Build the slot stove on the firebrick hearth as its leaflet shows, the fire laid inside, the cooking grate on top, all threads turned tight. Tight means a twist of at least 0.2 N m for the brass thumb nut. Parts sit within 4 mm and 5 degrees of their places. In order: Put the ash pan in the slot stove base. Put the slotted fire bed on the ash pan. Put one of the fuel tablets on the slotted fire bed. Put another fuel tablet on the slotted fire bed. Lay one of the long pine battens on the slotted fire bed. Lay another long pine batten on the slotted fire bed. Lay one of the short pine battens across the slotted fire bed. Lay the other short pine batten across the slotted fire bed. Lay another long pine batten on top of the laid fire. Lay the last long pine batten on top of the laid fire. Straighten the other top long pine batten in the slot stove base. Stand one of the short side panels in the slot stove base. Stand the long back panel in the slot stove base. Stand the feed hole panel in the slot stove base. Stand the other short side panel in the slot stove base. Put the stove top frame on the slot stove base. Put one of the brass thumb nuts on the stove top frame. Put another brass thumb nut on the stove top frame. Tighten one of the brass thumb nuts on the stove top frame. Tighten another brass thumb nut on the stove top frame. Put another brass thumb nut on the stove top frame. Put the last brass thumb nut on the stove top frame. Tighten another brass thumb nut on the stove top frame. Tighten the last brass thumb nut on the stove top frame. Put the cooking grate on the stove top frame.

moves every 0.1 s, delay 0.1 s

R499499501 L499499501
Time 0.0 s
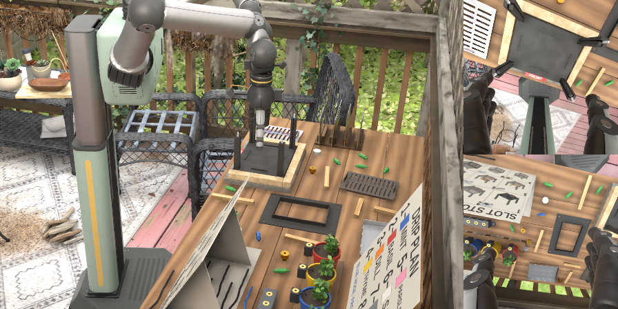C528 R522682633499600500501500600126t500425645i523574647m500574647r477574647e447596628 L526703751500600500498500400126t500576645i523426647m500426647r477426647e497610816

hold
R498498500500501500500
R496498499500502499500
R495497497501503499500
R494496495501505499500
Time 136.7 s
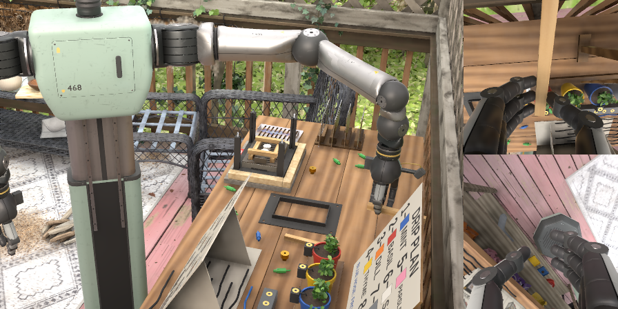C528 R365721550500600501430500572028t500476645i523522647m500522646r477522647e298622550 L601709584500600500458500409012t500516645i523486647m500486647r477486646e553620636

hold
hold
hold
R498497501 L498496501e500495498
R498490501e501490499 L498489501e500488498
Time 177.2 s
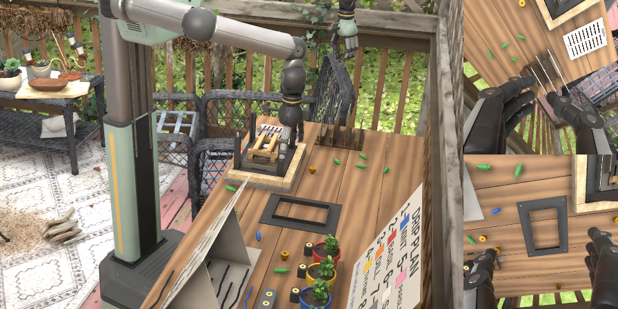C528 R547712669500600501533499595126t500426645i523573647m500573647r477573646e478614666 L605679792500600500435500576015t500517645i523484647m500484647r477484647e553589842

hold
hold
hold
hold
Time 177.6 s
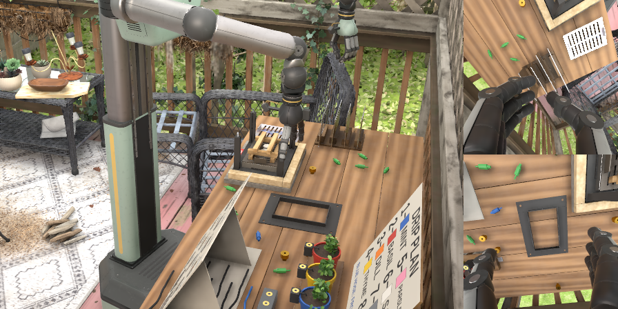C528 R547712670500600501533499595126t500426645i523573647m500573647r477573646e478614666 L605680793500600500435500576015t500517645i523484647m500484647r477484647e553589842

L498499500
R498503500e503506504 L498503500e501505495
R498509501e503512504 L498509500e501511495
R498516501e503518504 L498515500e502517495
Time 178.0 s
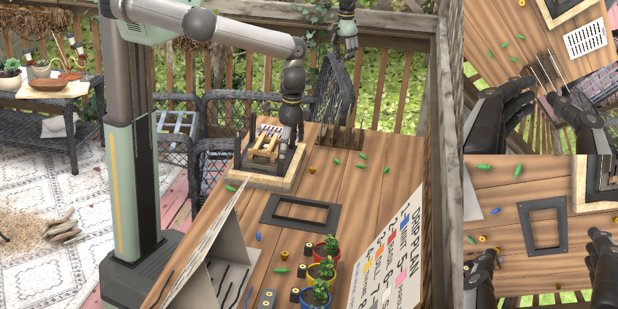C528 R547712669500600501533499595126t500426645i523573647m500573647r477573646e478615666 L605680792500600500435500576015t500517645i523484647m500484647r477484647e553590842

R499520500e503521504 L499519499e502520495
R498525499e503526505 L498525500e502524495
R498524499e503526504 L498525500e502525496
R498520500e503522504 L498520500e502522496
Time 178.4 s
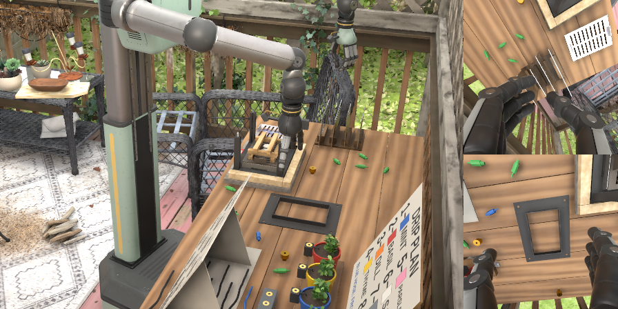C528 R547723670499600501533499595126t500426645i523573647m500573647r477573646e478626666 L605691793500600500435500576015t500517645i523484647m500484647r477484647e554601842

R498516500e503519503 L497515500e501519495
R498518500e503520503 L497517500e501520495
R497520500e503523503 L498520500e501522495
R498521500e503524504 L498521500e502523495
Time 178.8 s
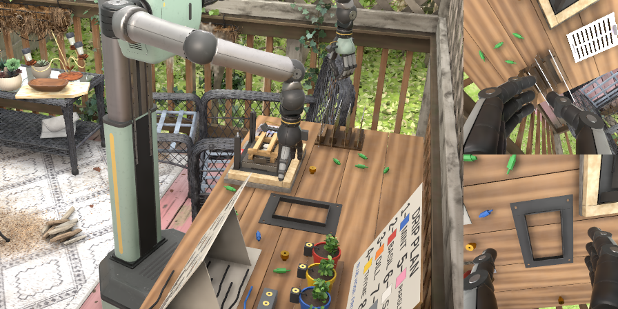C528 R547732670500600501533499595126t500426645i523573647m500573647r477573646e478635666 L605700793500600500435500576015t500517645i523484647m500484647r477484647e554610842

R499519499e503522504 L499519499e502521495
R498518500e503520504 L498517500e501519495
R498519500e502521503 L498518500e501521495
R498521500e502523503 L498520500e501523495
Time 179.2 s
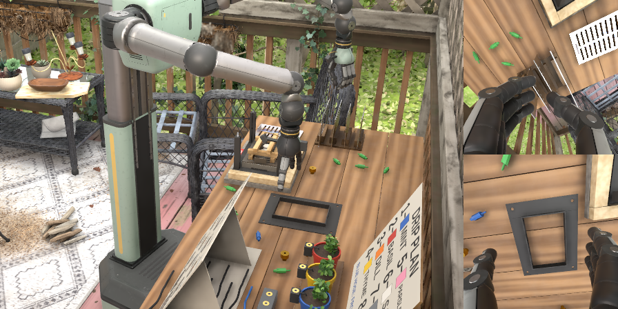C528 R547741670499600501533499595126t500426645i523573647m500573647r477573646e478643666 L605708792500600500435500576015t500517645i523484647m500484647r477484647e554618842

R498521500e502525503 L498522500e502524495
R498520500e502523503 L498520499e501522495
R498518499e502521503 L498518499e501521496
R498513500e502518503 L498513500e501519496
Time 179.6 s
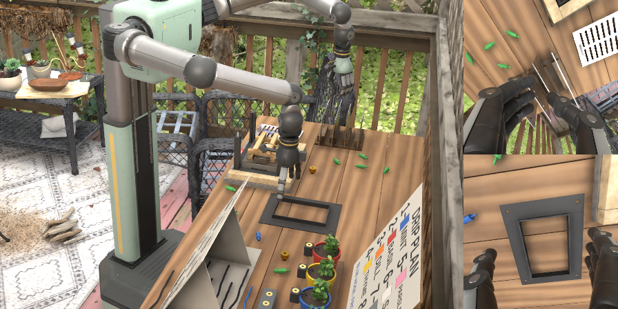C528 R547750670500600501533499595126t500426645i523573647m500573647r477573646e478653666 L605718792500600500435500576015t500517645i523484647m500484647r477484647e554628842

R498508500e502513503 L498507500e501512496
hold
hold
hold
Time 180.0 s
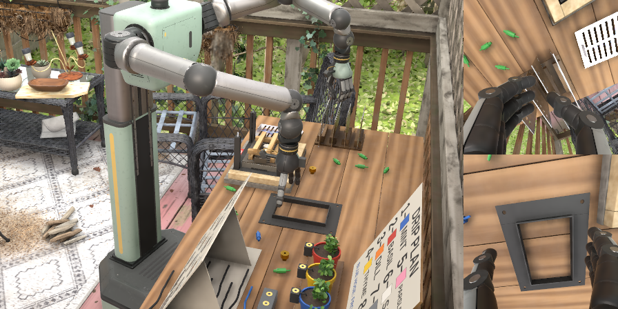C528 R547753670500600501533499595126t500426645i523573647m500573647r477573646e478655666 L605721792500600500435500576015t500517645i523484647m500484647r477484647e553630842

L499500500
hold
L500501500500497499500
L505505501499490497500
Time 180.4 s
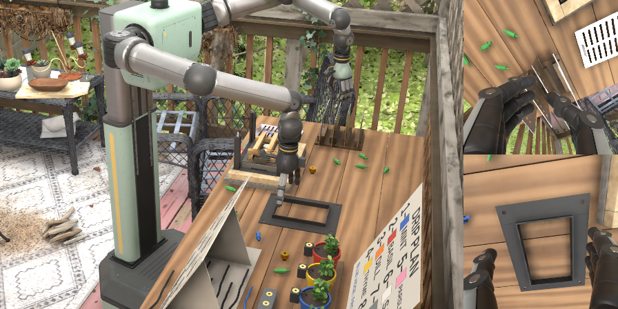C528 R547753670500600501533499595126t500426645i523573647m500573647r477573646e478656666 L605721792500600500435500576015t500517645i523484647m500484647r477484647e554631842

R498499500 L510510502497483495500
L515514504496477493500
L516514504496475492500
L515513503495477492500
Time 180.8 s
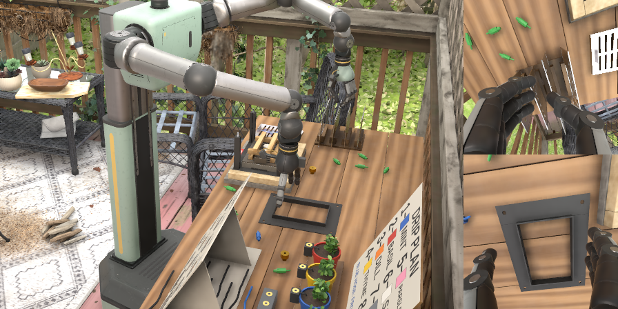C528 R547753670500600501533499595126t500426645i523573647m500573647r477573646e478656666 L610725793507600498419507559015t500517645i523484647m500484647r477484647e554634845

L511511501495481494500
L507507501496486496500
L504504501498491497500
hold
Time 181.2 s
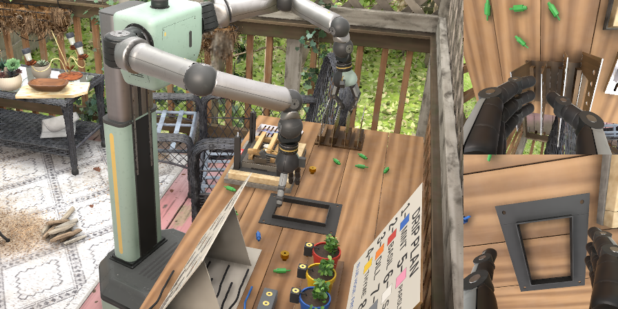C528 R547753670500600501533499595126t500426645i523573647m500573647r477573646e478656666 L616730794517598495407517532015t500517645i523484647m500484647r477484647e553639848

hold
hold
L504504513
L508511525500499500500e498503506
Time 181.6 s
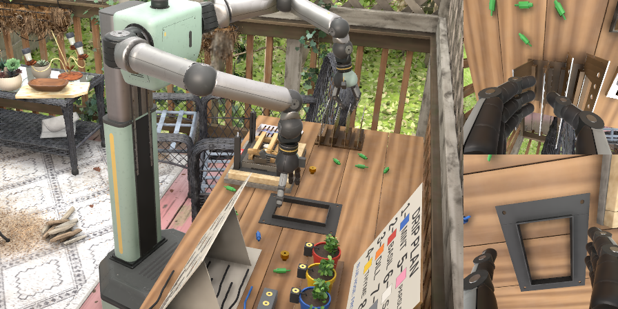C528 R547753670500600501533499595126t500426645i523573647m500573647r477573646e478656666 L617731794518598495406519529015t500517645i523484647m500484647r477484647e553639849

L507517527
L505518518499499499500t500498500i500502500m500502500r500502500
L501518509t500495500i500506500m500505500r500506500
L499514502
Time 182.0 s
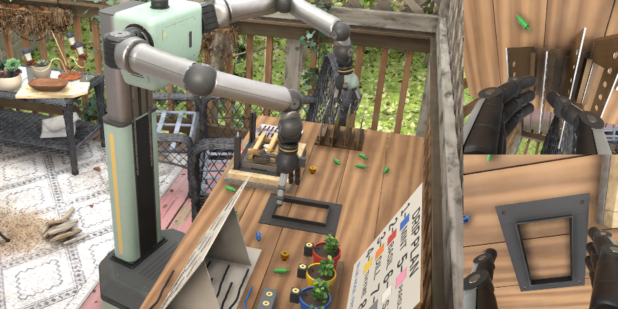C528 R547753670500600501533499595126t500426645i523573647m500573647r477573646e478656666 L620738804518598494406519528015t500517645i523484647m500484647r477484647e552642853

L498506499t500495500i500506500m500505500r500506500
L498501500t500495500i500506500m500505500r500506500
Lt500495500i500506500m500505500r500506500
Lt500495500i500505500m500505500
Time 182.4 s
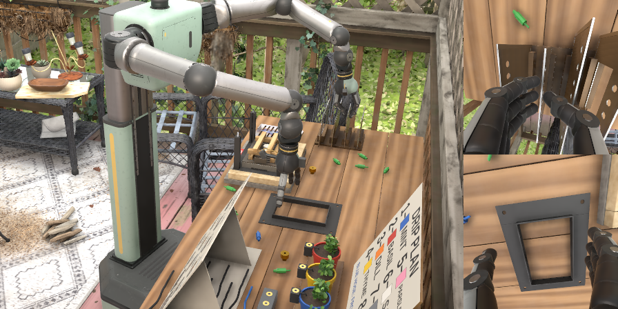C528 R547753669500600501533499595126t500426645i523573647m500573647r477573646e478656666 L620742805519598494406520527003t500511645i523492647m500491647r477492647e553644853

Lt500499499i500502499m500501499r500502499
Lt500488494i500507496m500505497r500507496
Lt500477486i500513493m500511494r500513493
Lt500470480i500516491m500515492r500517491
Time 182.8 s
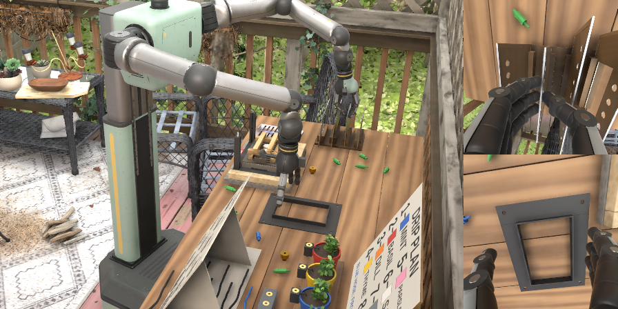C528 R547753670500600501533499595126t500426645i523573647m500573647r477573646e478656666 L620742805519598494406520527000t500510645i523494647m500493646r477494647e553644853

Lt500471481i500516492m500514493r500516492
Lt500472482
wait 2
L499497499
hold
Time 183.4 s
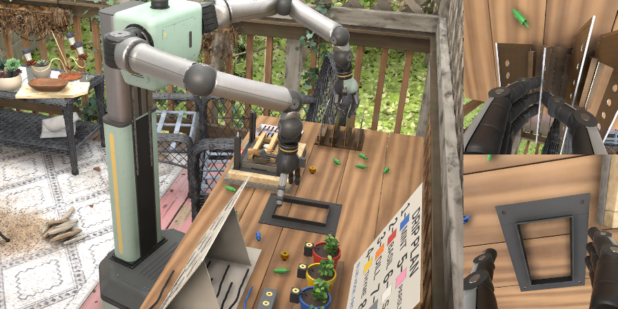C528 R547753670500600501533499595126t500426645i523573647m500573647r477573646e478656666 L620742805519598494406520527000t500508644i523494646m500494645r477494646e553644853

L498497499
hold
hold
hold
L498482500
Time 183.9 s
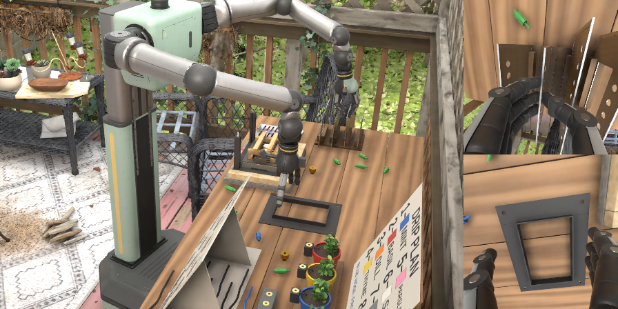C528 R547753670500600501533499595126t500426645i523573647m500573647r477573646e478656666 L620742804519598494406520527000t500508644i523494646m500494645r477494646e553644853

L498464500
L498451499
L497445499e498478496
L496443497501501500500e498475493
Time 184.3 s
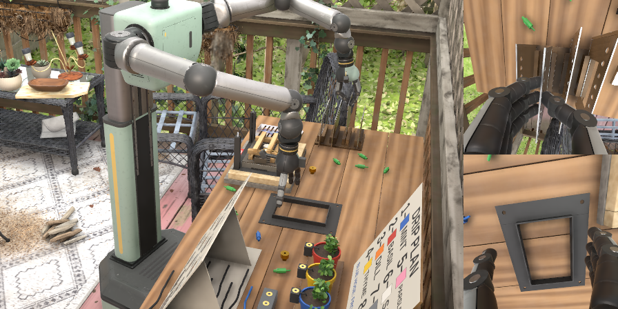C528 R547753670500600501533499595126t500426645i523573647m500573647r477573646e478656666 L620723805519598494406520527000t500508644i523494646m500494645r477494646e551637855

L494444494501503500500e498476491
L486451484501507501500e498475488
L478458473502511501500e497473486
L470473464502515500500e499478484
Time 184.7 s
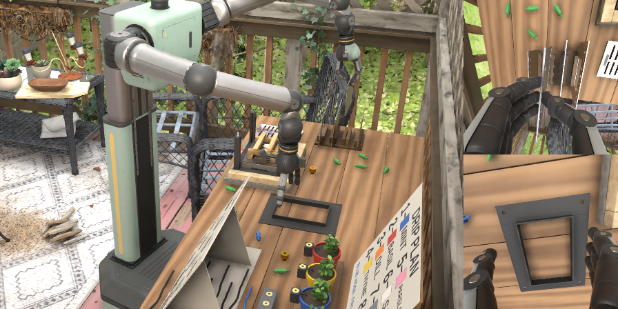C528 R547753670500600501533499595126t500426645i523573647m500573647r477573646e478656666 L615702798518598494409519537000t500508644i523494646m500494645r477494646e549626852

L466485459502518500500e499480482
L464493456502519501500e501483479
L465495456502519501500e503488478
L463496457501519500500e503491478
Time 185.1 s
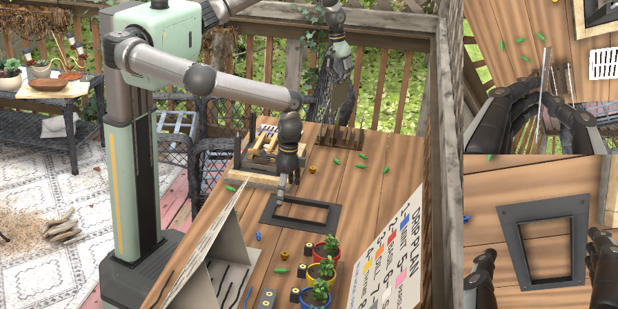C528 R547753670500600501533499595126t500426645i523573647m500573647r477573646e478656666 L603698782516598492420517558000t500508644i523494646m500494645r477494646e548620848

L462496459501519500500m500513494r500517491e502492479
L460495461501519500500e502492478
L459495463501518500500e501492478
L456495464501519500500e501493478
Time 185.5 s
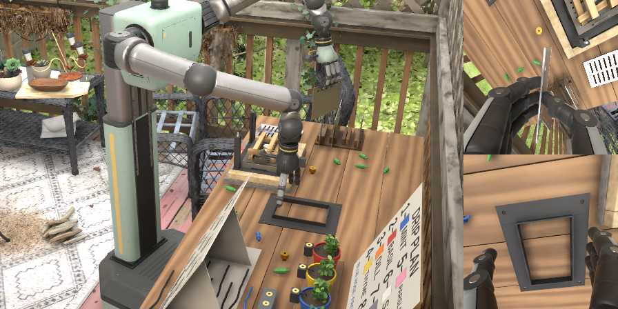C528 R547753670500600501533499595126t500426645i523573647m500573647r477573646e478656666 L586697764513599490440516579000t500508644i523494646m500494645r477494646e548615840

L455495466501519500500e500492478
L454496467500519500500e499492477
L454496468500519500500e499492477
L454495471500519499500e498492476
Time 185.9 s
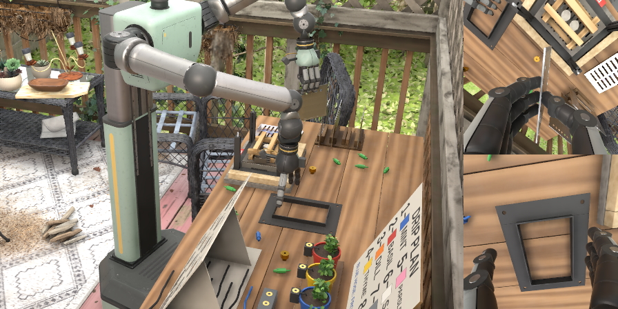C528 R547753670500600501533499595126t500426645i523573647m500573647r477573646e478656666 L565696747510599487468515594000t500508644i523494646m500494645r477494646e548611829

L453495471500519499500e497492475
L452496473500519500500e496493473
L450496473500519500500e495492472
L451496474500519499500e494492471
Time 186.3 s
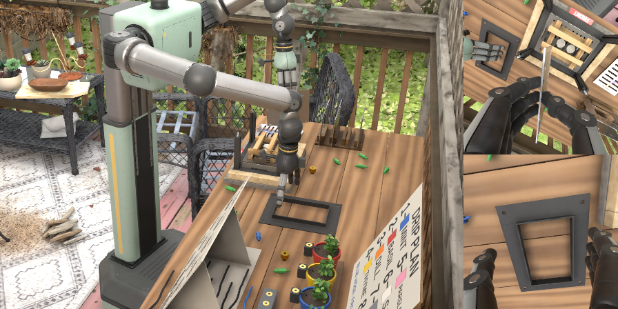C528 R547753669500600501533499595126t500426645i523573647m500573647r477573646e478656666 L544694735507599485497515599000t500508644i523494646m500494645r477494646e546607818

L451496475500519499500e492493470
L453496477499517499500e492494471
L457496480499516499500e491494473
L468497485499512499500
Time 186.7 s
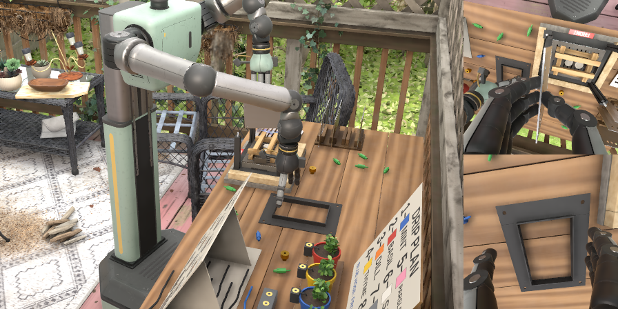C528 R547753669500600501533499595126t500426645i523573647m500573647r477573646e478656666 L525693725505598483523515596000t500508644i523494646m500494645r477494646e542603806

L478498490500508500500
L490498496500504500500
L496498500
hold
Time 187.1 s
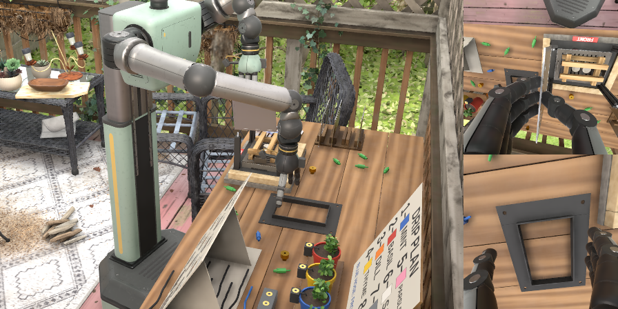C528 R547753669500600501533499595126t500426645i523573647m500573647r477573646e478656666 L519693721504598483530515594000t500508644i523494646m500494645r477494646e540602802

hold
L499499501
hold
L499500501
hold
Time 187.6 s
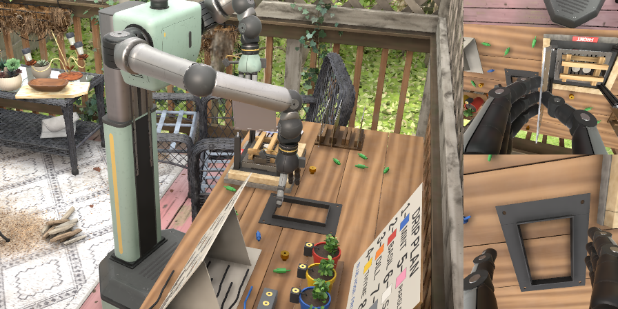C528 R547753669500600501533499595126t500426645i523573647m500573647r477573646e478656666 L519693722504598482530515594000t500508644i523494646m500494645r477494646e540602802

L500500502
hold
L499499501
hold
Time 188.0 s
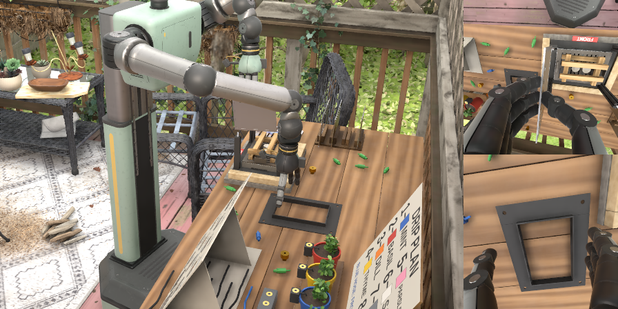C528 R547753669500600501533499595126t500426645i523573647m500573647r477573646e478656666 L519693722504598482530515594000t500508644i523494646m500494645r477494646e541603802

L499499500
L502500501
L504501501499499500500
L505501501
L504501502
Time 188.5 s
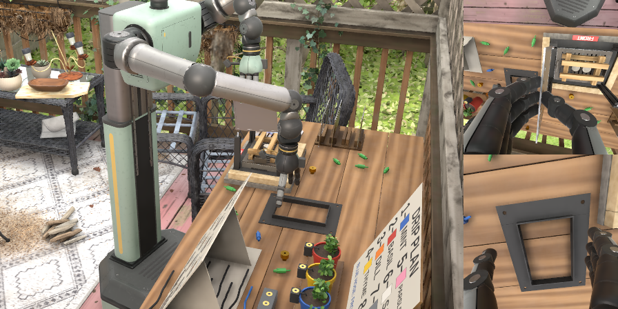C528 R547753669500600501533499595126t500426645i523573647m500573647r477573646e478656666 L521694722504598482530516594000t500508644i523494646m500494645r477494646e541603803

L504501501
L504501501499499499500
L504501501
L503502501
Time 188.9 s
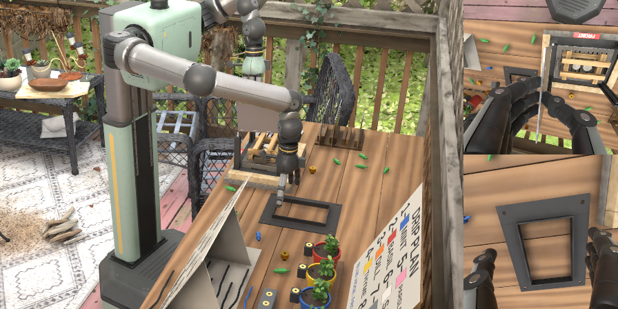C528 R547753669500600501533499595126t500426645i523573647m500573647r477573646e478656666 L523695722505598481529517594000t500508644i523494646m500494645r477494646e542604804

L501503501
L499504501
L498504501
L497503501
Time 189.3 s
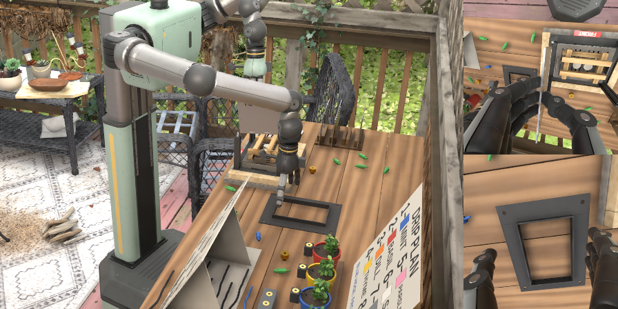C528 R547753669500600501533499595126t500426645i523573647m500573647r477573646e478656666 L524696722505598481529517594000t500508644i523494646m500494645r477494646e543605804

L495503502
L497502501500500501500
L501502500501500503500t500473483i500517492m500512495r500518491
L504502500501500504500
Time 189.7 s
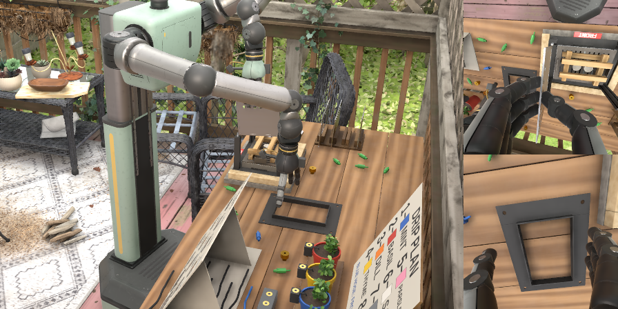C528 R547753669500600501533499595126t500426645i523573647m500573647r477573646e478656666 L523698722504598481529517594000t500508644i523494646m500494645r477494646e544607803

L505502500501500505500
L505501499501500505500
L504502499501500504500
L502503500
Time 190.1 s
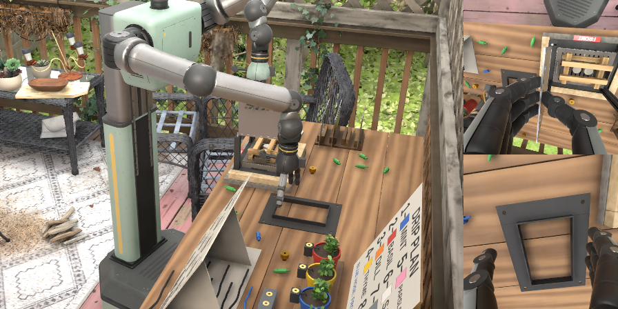C528 R547753669500600501533499595126t500426645i523573647m500573647r477573646e478656666 L525699722497598483528517595000t500508644i523494646m500494646r477495646e545609804

L500504501
L500504500
L499505500
L499504501
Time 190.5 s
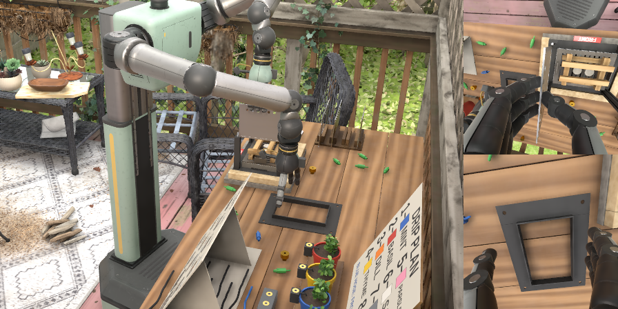C528 R547753669500600501533499595126t500426645i523573647m500573647r477573646e478656666 L526702721496599483527517595000t500508644i523494646m500494646r477495646e546611803

L499504501e499501497
L499504501500500500500
L499503501
hold
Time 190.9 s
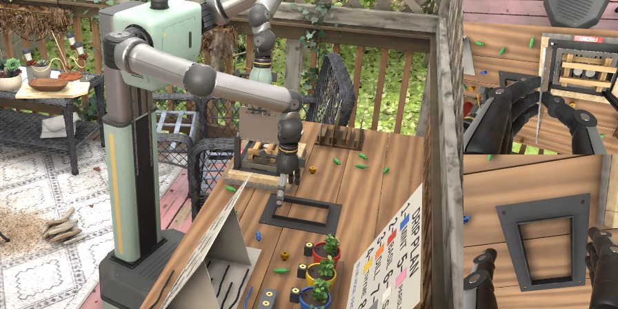C528 R547753669500600501533499595126t500426645i523573647m500573647r477573646e478656666 L526704721496599484527517595000t500508644i523495646m500494646r477495646e546611803

hold
hold
L499509500
L500521500
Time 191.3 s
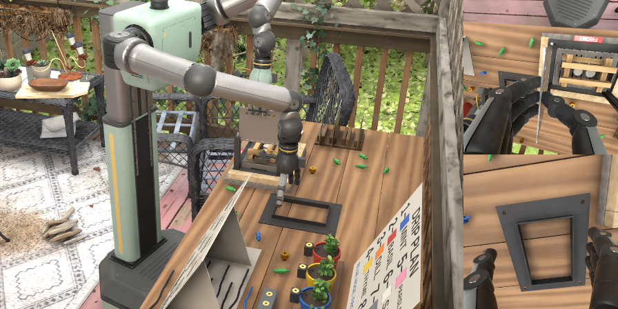C528 R547753669500600501533499595126t500426645i523573647m500573647r477573646e478656666 L526705721496599483527517595000t500508644i523495646m500494646r477495646e546611803

L500530501
L499535500500500500500e506519489
L499538501e505519488
L499537501
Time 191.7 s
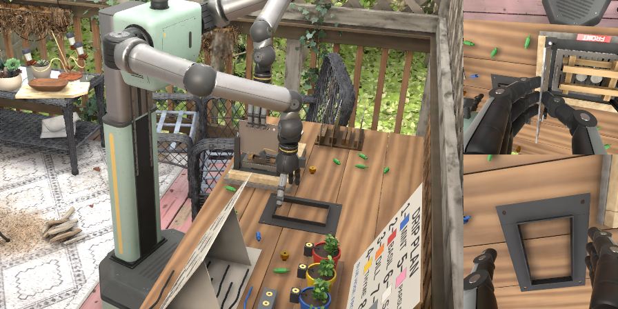C528 R547753669500600501533499595126t500426645i523573647m500573647r477573646e478656666 L526719721495599484527516595000t500508644i523495646m500494646r477495646e549618799

L499530500
L499523500
L499516500
L499511500t500479488i500513493m500509496r500513493
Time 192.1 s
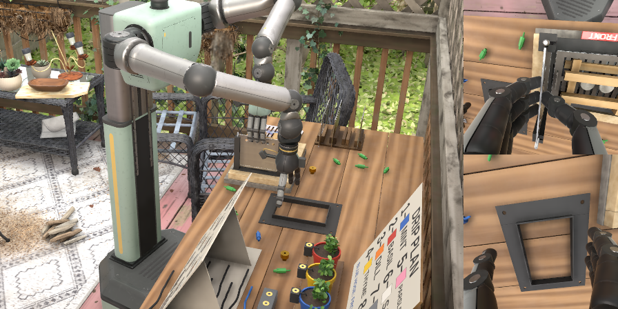C528 R547753670500600501533499595126t500426645i523573647m500573647r477573646e478656666 L526733722495599484527517595000t500508644i523495646m500494646r477495646e551627795

L499506500t500493497i500505498m500503499r500505498
L499502500t500501500i500499500m500499500r500499500
hold
Li500499500m500499500r500499500
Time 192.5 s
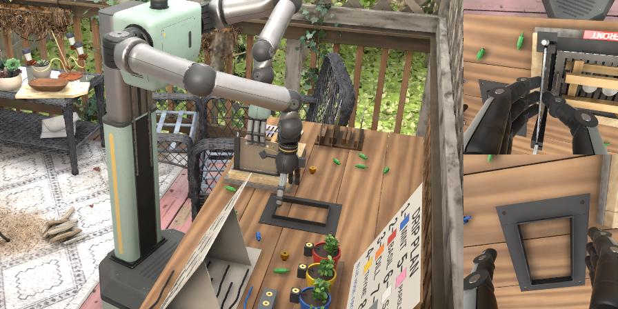C528 R547753670500600501533499595126t500426645i523573647m500573647r477573646e478656666 L526734722496599484527517595000t500510644i523494647m500493646r477494647e551628795

Lt500501500i500499500m500499500r500499500
Lt500502500i500497500m500497500r500497500
Lt500505500i500493500m500495500r500494500
Lt500506500m500495500r500494500
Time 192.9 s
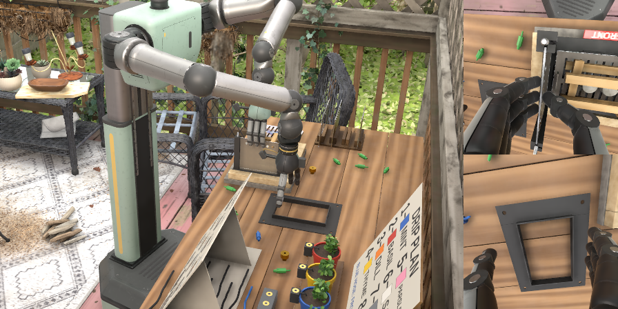C528 R547753669500600501533499595126t500426645i523573647m500573647r477573646e478656666 L526734721495599484527517595004t500512644i523491647m500491646r477491647e551629795

hold
Lt500502500m500497500
Lm500498501
Lt500499501
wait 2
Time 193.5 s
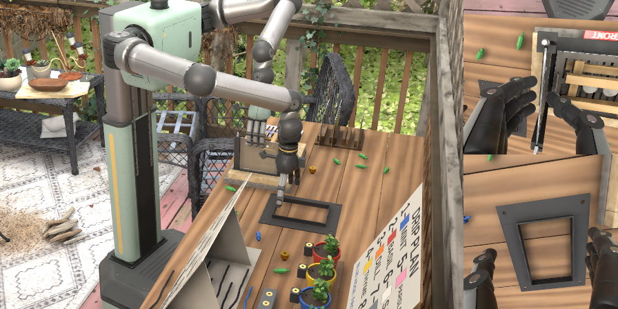C528 R547753669500600501533499595126t500426645i523573647m500573647r477573646e478656666 L526734721495599484527517595013t500516645i523486647m500486647r477486647e551629795

L501489502500501500500
L504475504500502500500
L516474512501507499500e499482517
L532484523502514499500e502486526
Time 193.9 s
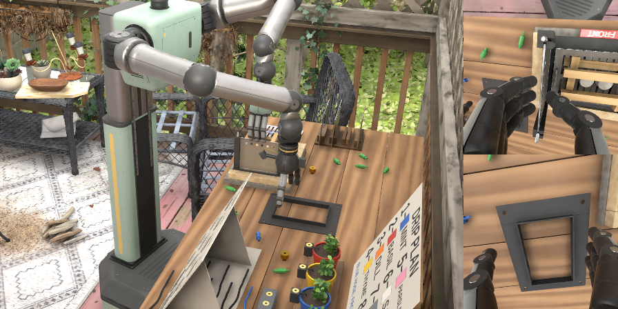C528 R547753669500600501533499595126t500426645i523573647m500573647r477573646e478656666 L529727724495599485532516593012t500516645i523486647m500486647r477486647e551624800

L543493529502518499500t500502500i500498500m500498500r500498500e504493530
L546498531501519499500e504497529
L546499530501519499500e502497524
L545498530501519499500e501496520
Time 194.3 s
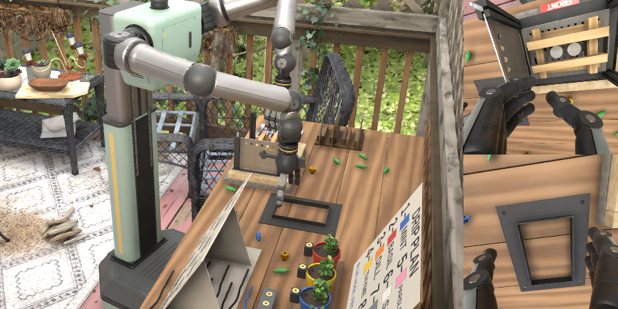C528 R547753670500600501533499595126t500426645i523573647m500573647r477573646e478656666 L549726736493599488557514581015t500517645i523484647m500484647r477485647e552621813

L544498531501519499500e503504519
L543498532501520499500e505510519
L541499535501520500500e505513517
L541498536501520500500e504513515
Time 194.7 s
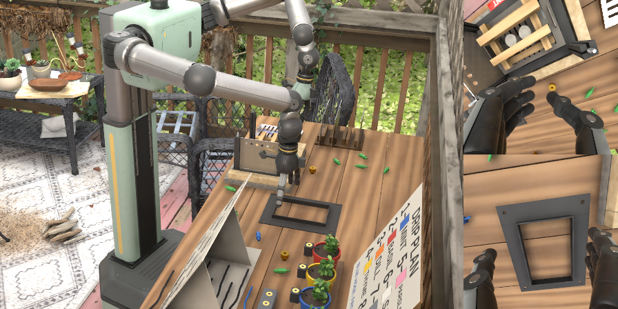C528 R547753669500600501533499595126t500426645i523573647m500573647r477573646e478656666 L568725750490599492578513562016t500518645i523484647m500484647r477484647e554623823

L538499538501520500500e503511513
L536499539501519500500e501504508
L534498540501519500500e500502508
L533498542500520500500e501505507
